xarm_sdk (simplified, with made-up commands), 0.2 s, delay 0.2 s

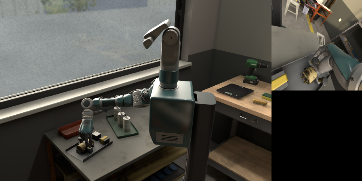R 499 -292 898, 0 -1 -100, -15 99 -1, 20, tips 15 30 124, 24 64 125, 6 65 125, -10 42 56, -22 42 51. Base. Camera 31 972 1800, 14 -91 -39, -99 -16 1
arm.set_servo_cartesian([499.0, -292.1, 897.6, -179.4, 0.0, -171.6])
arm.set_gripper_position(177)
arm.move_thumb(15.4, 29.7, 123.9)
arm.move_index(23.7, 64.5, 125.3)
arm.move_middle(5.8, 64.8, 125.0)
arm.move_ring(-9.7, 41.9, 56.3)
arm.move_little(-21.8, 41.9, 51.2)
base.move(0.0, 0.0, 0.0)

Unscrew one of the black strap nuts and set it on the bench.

arm.set_servo_cartesian([499.1, -292.0, 901.1, -179.7, -0.6, -142.8])
arm.set_gripper_position(44)
arm.move_thumb(15.6, 41.7, 120.7)
arm.move_index(22.7, 57.3, 123.2)
arm.move_middle(5.8, 58.5, 122.8)
arm.move_ring(-10.7, 42.8, 55.4)
arm.move_little(-21.2, 41.1, 51.9)
